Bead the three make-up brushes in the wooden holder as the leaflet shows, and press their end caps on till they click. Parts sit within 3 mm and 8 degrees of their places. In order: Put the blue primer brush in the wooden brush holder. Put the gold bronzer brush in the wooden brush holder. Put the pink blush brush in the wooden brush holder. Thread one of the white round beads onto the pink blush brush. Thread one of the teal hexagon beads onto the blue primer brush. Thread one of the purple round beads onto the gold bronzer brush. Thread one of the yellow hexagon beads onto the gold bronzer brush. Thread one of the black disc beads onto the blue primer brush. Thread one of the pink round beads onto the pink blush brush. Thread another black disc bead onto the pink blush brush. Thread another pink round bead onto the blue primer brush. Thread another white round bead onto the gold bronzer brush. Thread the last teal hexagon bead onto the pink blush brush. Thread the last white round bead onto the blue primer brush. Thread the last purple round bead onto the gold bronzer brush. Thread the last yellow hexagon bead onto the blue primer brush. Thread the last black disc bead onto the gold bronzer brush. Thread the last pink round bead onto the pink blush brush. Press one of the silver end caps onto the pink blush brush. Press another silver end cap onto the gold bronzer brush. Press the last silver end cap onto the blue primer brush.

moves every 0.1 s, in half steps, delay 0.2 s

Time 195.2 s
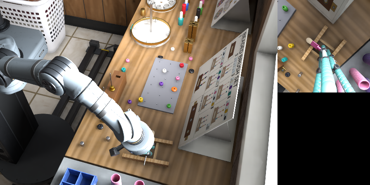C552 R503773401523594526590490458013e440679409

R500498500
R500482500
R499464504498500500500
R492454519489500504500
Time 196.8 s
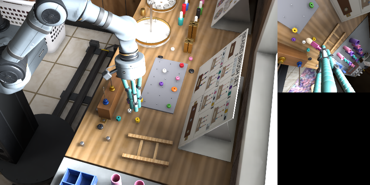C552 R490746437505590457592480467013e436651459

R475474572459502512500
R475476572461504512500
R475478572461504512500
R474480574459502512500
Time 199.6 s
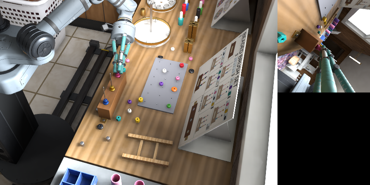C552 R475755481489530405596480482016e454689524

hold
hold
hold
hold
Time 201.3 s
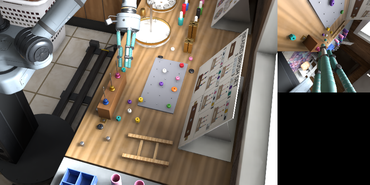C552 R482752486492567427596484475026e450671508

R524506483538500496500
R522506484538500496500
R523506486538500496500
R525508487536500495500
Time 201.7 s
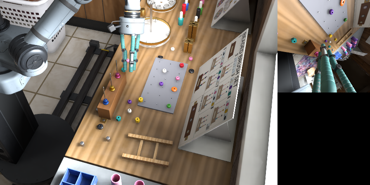C552 R487753482494585448595489472026e448665492

R527508487536500495500
R529506488538500496500
R531506490538500496500
R532506492538500496500
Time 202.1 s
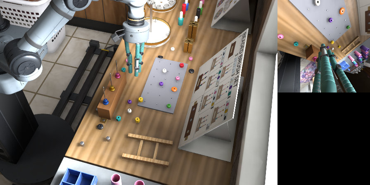C552 R493755480497596472595494469026e446661478

R533504499533500497500
R534502503527500497500
R531504509517500497500
R525502509509500498500
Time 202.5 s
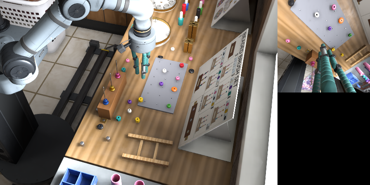C552 R501756479499600497595500468026e448662467

R515500507504500499500
hold
R500500500
hold
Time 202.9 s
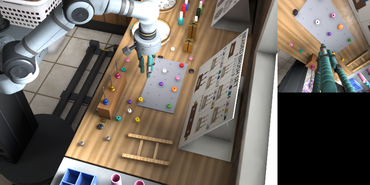C552 R504756480500600500595500468026e450663467

B500501500
B500507500
B500519500
B500532501
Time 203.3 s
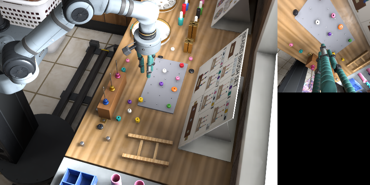C552 R504756481500600500595500468026e450663468

B500544501
B500553501
B500559501
B500562502
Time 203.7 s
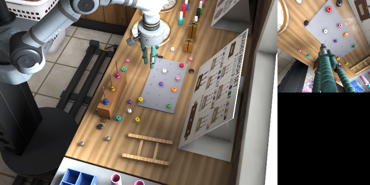C552 R509756498500600500595500469026e455663485

B501561502
B501557501
B500550501
B500541501
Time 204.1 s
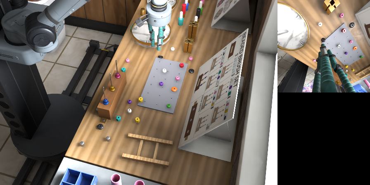C552 R518756525500600500595500469026e463663511

B500530501
B500516500
hold
hold
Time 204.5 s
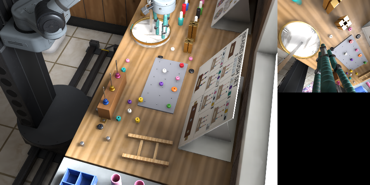C552 R522756539500600500595500469026e467663524

hold
hold
hold
hold
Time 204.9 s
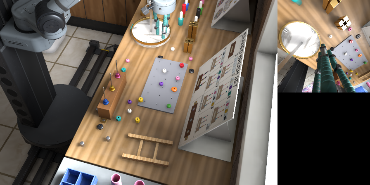C552 R521756538500600500595500469026e467663524

hold
R509508498500504500500
R518516493500510500500
R526522491500520500500
R531522488500528500500
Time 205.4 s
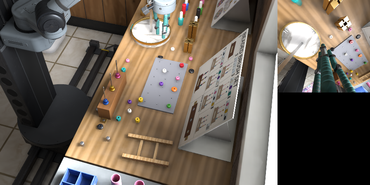C552 R523757537500600500594500466026e469665524

R531516488500532500500
R531512490500536500500
R526508491500536498500
R522504492498534498500
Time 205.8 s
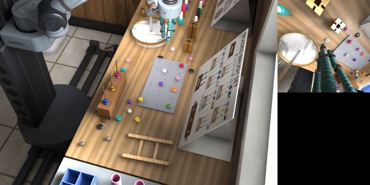C552 R529761535499600500585501448026e475670524

R516506493498534500500
R513510497500536500500
R509520498500532500500
R504526499500526498500
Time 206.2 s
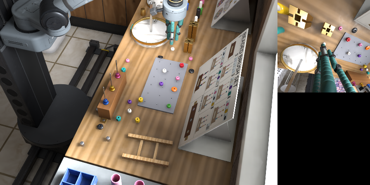C552 R533762533499600500568500427026e478673524

R500528500500516498500
R498526500500508500500
R500514500
hold
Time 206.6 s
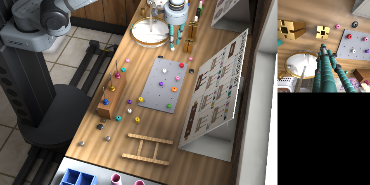C552 R534768533500600500555500416026e479676524

R500500500
hold
R500502500
R498512498
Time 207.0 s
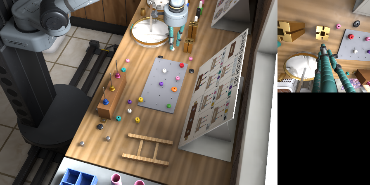C552 R534769533500600500554500416026e479676524

R498522498
R498528498
R500524500
R500514500
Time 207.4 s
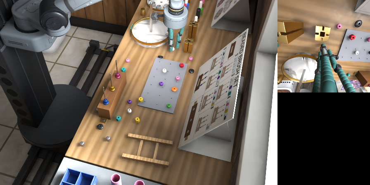C552 R534774533500600500554500416026e480678524

hold
hold
R500500500500500500488
R500500500
hold
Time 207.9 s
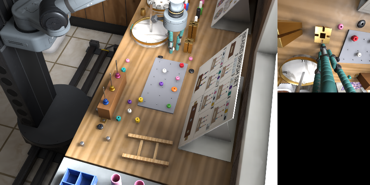C552 R534775533500600500555500416025e480679524

hold
R500496500
R498482500
R495464495
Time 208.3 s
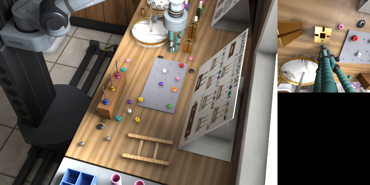C552 R534775533500600500554500416016e480679524

R477446481
R458434465
R445432452e440444457
R436434444500500500500e434442454
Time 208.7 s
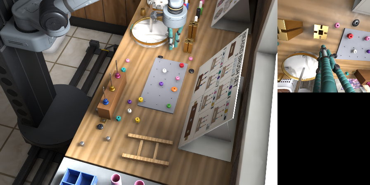C552 R529764529500600500555500416016e474670521

R431438439
R429442440
R429446438
R428448436
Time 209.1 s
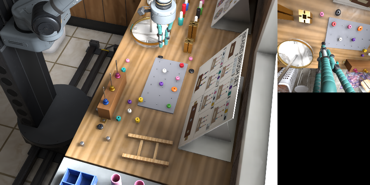C552 R515750516501600500555499416016e459657510

R426450435
R426452435
R426456435
R424458435
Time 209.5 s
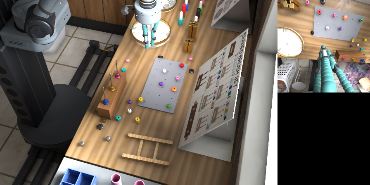C552 R499739502501600500555499416016e442647502

R422462433
R423468431
R428480436
R440494445
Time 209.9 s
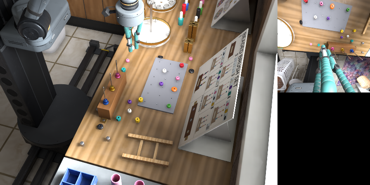C552 R484732490501600500555499416016e425641495

R462510466
R483520484
R495516495
R498506500
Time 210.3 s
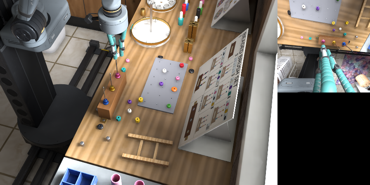C552 R473731480501600500555500416016e419639492

hold
hold
R500508500
R500514502
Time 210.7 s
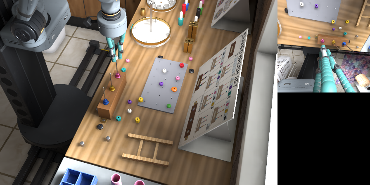C552 R473733480500600500555500416016e419639492

R500516502
R500520500
R500534500
R500546500
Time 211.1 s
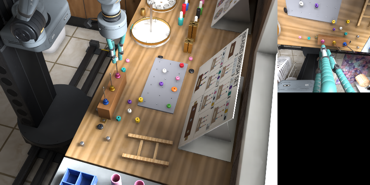C552 R473736480500600500555500416016e420640492

R500554500
R500556500
R498552500e516520491
R498542500
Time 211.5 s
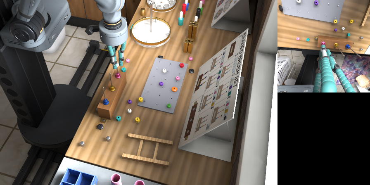C552 R473748480500600500555500416016e425643490

R500526500
R502512500500500498508
R500502500500500500500
hold
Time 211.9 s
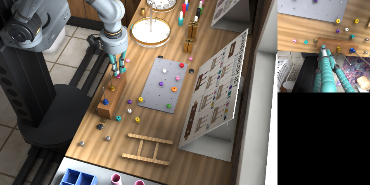C552 R473754480500600500555500416016e426645489

R500500500
hold
hold
R500480500
R500458500
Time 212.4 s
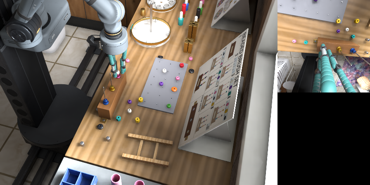C552 R473754480500600500555500416025e427645489

R500430500
R500410500500500500503
R503410507500502500500
R505428517500506502500
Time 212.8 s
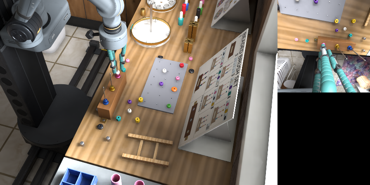C552 R473740480501600500555500416025e420641491

R509470537500512502500
R511512555500516502500
R513552564500518502500
R513580564500520500500
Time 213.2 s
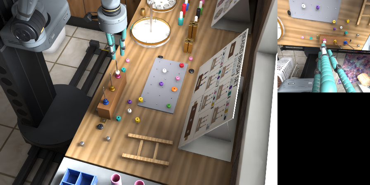C552 R474732486501600500549499413028e419639495

R511596555502520500500
R509600545502520500500
R506600532500516498500
R504594521500512498500e543538509
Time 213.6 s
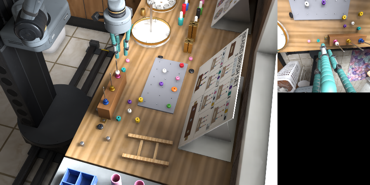C552 R477749498499600500536500407028e430643499

R502572511500508498500
R502548502
R500524500
hold
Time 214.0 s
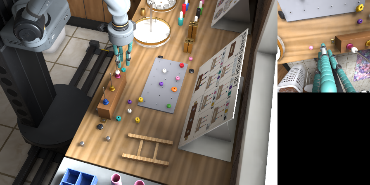C552 R478767502499600499528499404028e439650501

hold
hold
hold
hold
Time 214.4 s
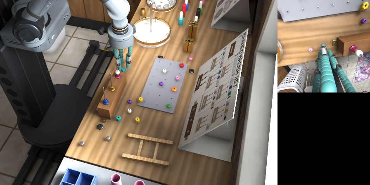C552 R478769502500600500528500404028e439651501

R500514498
R502526498
R502530498
R502526498
R500514500
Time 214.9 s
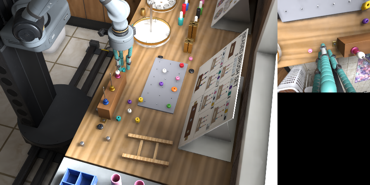C552 R478773502500600500528500404028e442653501

R500504500
hold
R498500500500500500486
hold
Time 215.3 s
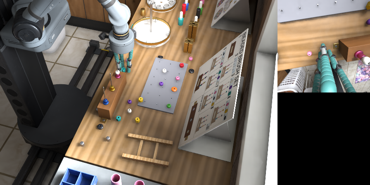C552 R478775502500600500528500404028e443654501

hold
hold
hold
hold
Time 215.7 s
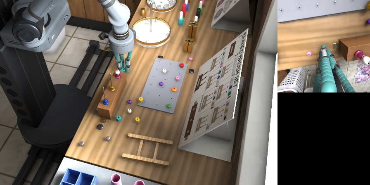C552 R478775502500600500528500404017e443654501

R500498500
R500482500
R500462500
R498438498500498500500
R497418493500496500500
R497406487500492502500
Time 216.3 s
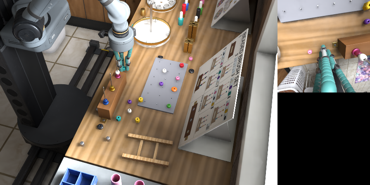C552 R478770502500600500529500404017e438650500

R494402478500490502500
R492404470500488502500
R488408459500486502500
R485414446500484502500
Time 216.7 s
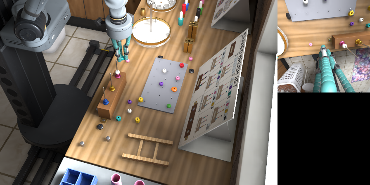C552 R476746497501600500536500407017e426641498

R483424433500484502500
R481436423500482502500
R477448414500482502500
R475464407500482502500
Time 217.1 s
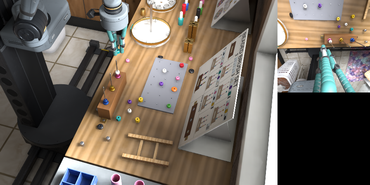C552 R473730484500600500547500412017e417638494

R474478401500482500500
R474492399498482500500
R474506401498482500500
R476524409498482500500
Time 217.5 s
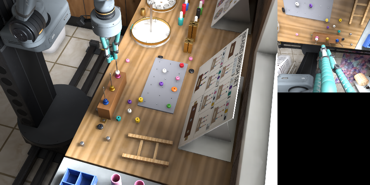C552 R468724466500600501557501418017e414639486

R479538424498484500500
R487540452e500516469
R496532481498498500500
R498518498498498500500
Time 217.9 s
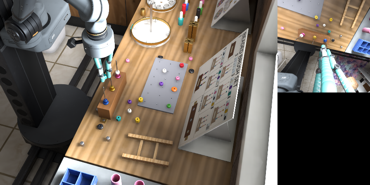C552 R463730448500600501567501426017e415643478

hold
hold
hold
R500506500
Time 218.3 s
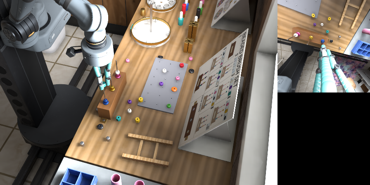C552 R462733447500600500568500426017e415643478

R500512500
R498518500
R498522500
R500534500
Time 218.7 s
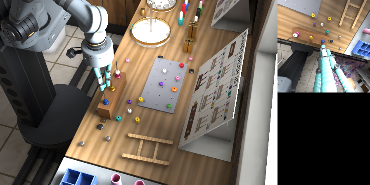C552 R462735447500600500568500426017e415644477

R500546500
R500554500
R500554500
R500550500
